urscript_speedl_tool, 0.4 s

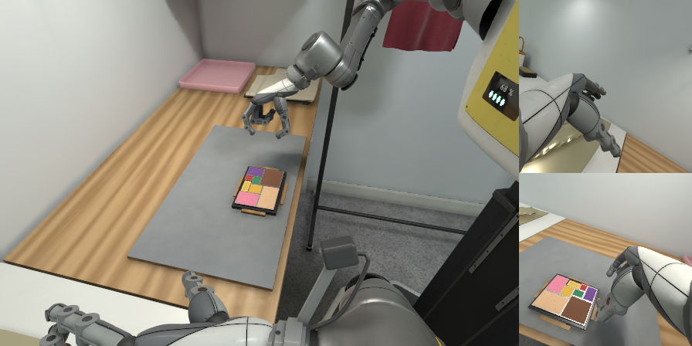R 10 423 634, -9 94 -34, -96 0 26, 34, tips 14 16 125, 16 85 126, 7 48 80, -11 43 71. L -125 278 136, -66 39 64, 75 34 57, 104, tips 9 10 133, 25 -112 135, 7 -113 135, -11 -113 131. Base. Camera 555, -1 66 75, 100 1 0

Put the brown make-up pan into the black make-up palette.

speedl(in_tool([-0.003, 0.001, -0.001, 0.00, 0.00, 0.00]), a=5) # right
rq_move(171) # right
set_thumb([0.000, 0.000, 0.000]) # right
set_index([0.000, 0.000, 0.000]) # right
set_middle([0.000, 0.000, 0.000]) # right
set_ring([0.000, 0.000, 0.000]) # right
speedl(in_tool([0.000, 0.000, 0.000, 0.00, 0.00, 0.00]), a=5) # left
rq_move(0) # left
set_thumb([0.000, 0.000, 0.000]) # left
set_index([0.000, 0.000, 0.000]) # left
set_middle([0.000, 0.000, 0.000]) # left
set_ring([0.000, 0.000, 0.000]) # left
set_base([0.000, 0.000, 0.000])
